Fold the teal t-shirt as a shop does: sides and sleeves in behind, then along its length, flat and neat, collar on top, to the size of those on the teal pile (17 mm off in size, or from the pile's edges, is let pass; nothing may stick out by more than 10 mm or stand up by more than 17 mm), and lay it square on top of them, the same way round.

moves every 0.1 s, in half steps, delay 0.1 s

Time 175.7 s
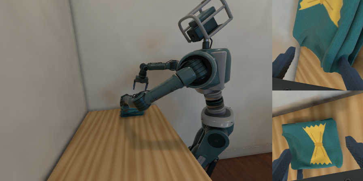C514 R502576571476594523597522512099e586528586 L471606546488557581508582443076e504560433

R472526504499500507500 L503506496
R468530504499502510481 L503508496500500500492
R463536504500502512500 L503508496
R460540506500502512477 L503508496500500500492
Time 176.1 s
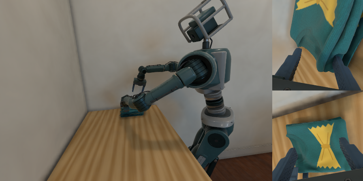C514 R496582572471593523596527510073e584531584 L471608545488557581508582443058e504561432

R457540505500502512500 L503508496
R457540505500502512476 L503508496
R456542506501502513500
R456544506499502514477
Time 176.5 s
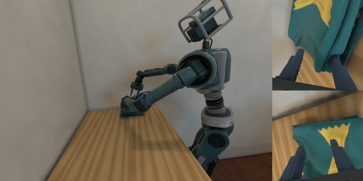C514 R487591574463590523593535509042e580536580 L472609544488557581508582443050e505562432

R456542504498502513500
R459538504500502512481
R462534505500502512500
R464532506500502509492
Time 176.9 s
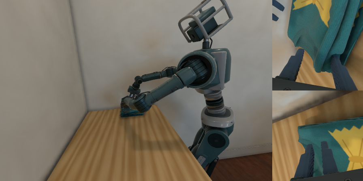C514 R478600575456587524590544507011e576542575 L472609544488557581508582443050e505562431

R470528503499502507500
R476522502499502507495
R483514503501502506500
R489510501500500504500
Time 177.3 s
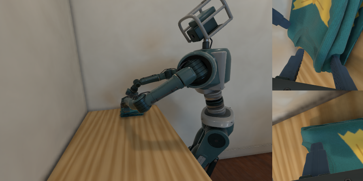C514 R472606576452584524587549506000e572545569 L472609544488557581508582443050e505562432

hold
hold
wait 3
R498502501
R498506501
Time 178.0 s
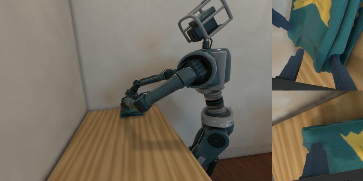C514 R471607576450583524587550506000e572546568 L472609544488557581508582443050e505562432

R498512501
R497520502
R495524503
R494526501
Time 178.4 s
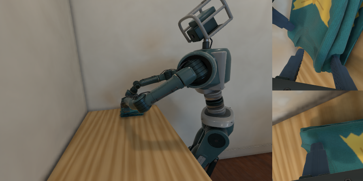C514 R470609576450583524587550506000e571547566 L472609544488557581508582443050e505562432

R496526500
R497522502
R498516501
R501512502 L500502500
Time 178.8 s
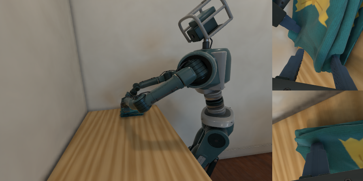C514 R469613577450583524586550506000e569549563 L472609544488557581508582443050e505562432

R503508501
hold
hold
hold
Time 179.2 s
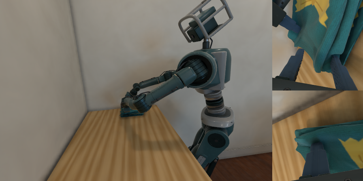C514 R469613577450583524586550506000e570549563 L472609544488557581508582443050e505562431

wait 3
R503508501
hold
hold
L500498500504500500500
L500496500506500499500
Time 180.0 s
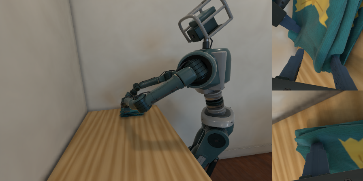C514 R469613577450583524586550506000e570549564 L472609544488557581508582443050e505562431

L500496500507500501500
L499494503510500501500
L501494502512500500500
L501492502512500500500
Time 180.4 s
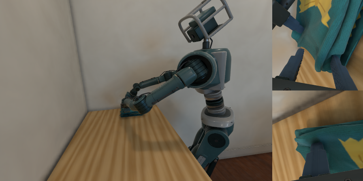C514 R469613577450583524586550506000e570549564 L472608544488552584507585448050e506564430

L501490502513500502500
L501492502514500504500
L500494504513500502500
L500494504512500500500
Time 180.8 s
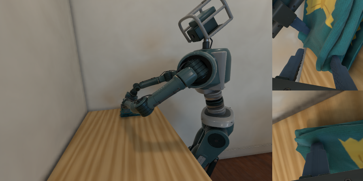C514 R469613577450583524586550506000e570549564 L472606544487544589506590456050e507566428

L501494506507500501500
L501496506504500500500
L499496507503500501500
L498498505503500501500
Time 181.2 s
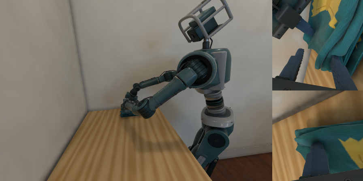C514 R469613577450583524586550506000e570549564 L472604545487538591506592462050e509569428

L498498505
L500500504
hold
hold
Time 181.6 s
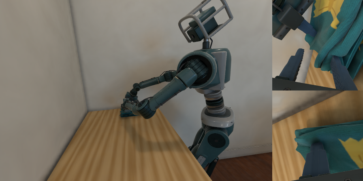C514 R469613577450583524586550506000e570549564 L472604546487537592506593463050e509569429

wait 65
L499502503
L498502505
L499502507
L500502509
